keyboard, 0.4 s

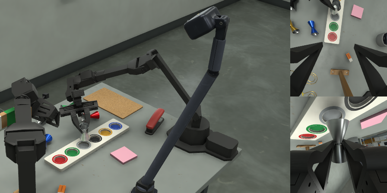R -127 1056 1541, 33 58 -75, 94 -15 30, 18. L -232 916 1362, 35 86 36, 83 -11 -54, 66. Camera 1137, 5 50 87, 99 -10 0

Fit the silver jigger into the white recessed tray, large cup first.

R> d10 f10 s14 k17 e1 j3 x10
